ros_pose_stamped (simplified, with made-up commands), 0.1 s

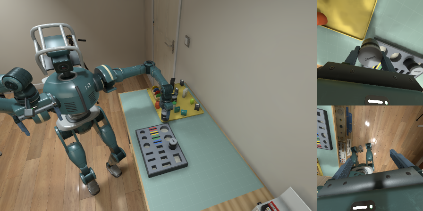R 355 -218 455, 0 0 -100, 0 -100 0, 110. L 391 437 123, 0 0 -100, 96 -28 0, 59. Base. Camera 1002 -220 984, -54 52 -66, 68 73 2
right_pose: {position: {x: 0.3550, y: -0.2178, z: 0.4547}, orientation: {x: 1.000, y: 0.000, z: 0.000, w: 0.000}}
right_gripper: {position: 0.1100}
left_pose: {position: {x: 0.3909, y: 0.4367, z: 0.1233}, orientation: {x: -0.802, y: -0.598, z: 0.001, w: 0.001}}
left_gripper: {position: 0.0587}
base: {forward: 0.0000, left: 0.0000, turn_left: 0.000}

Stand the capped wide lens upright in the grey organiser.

right_pose: {position: {x: 0.3549, y: -0.2181, z: 0.4547}, orientation: {x: 1.000, y: 0.000, z: 0.000, w: 0.000}}
left_pose: {position: {x: 0.4246, y: 0.4024, z: 0.1084}, orientation: {x: -0.802, y: -0.598, z: 0.000, w: -0.001}}
left_gripper: {position: 0.0507}
base: {forward: -0.0001, left: 0.0000, turn_left: 0.000}
